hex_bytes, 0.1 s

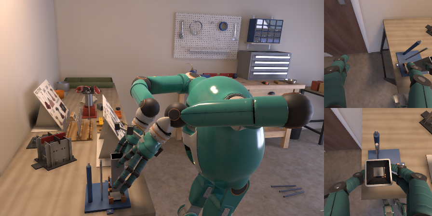R -145 480 882, -48 87 -11, -23 -1 97, 45, tips 0 -30 145, 12 31 146, -12 31 147. L -100 405 672, -65 76 -5, -8 0 100, 126, tips 0 75 145, 12 -74 147, -12 -74 147. Base. Camera 1463, 1 29 96, 100 -4 0

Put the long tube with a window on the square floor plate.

7DE7FF84D800800800C39800800800800800800800800800800800800800800800000800800800800800800800800800800800800
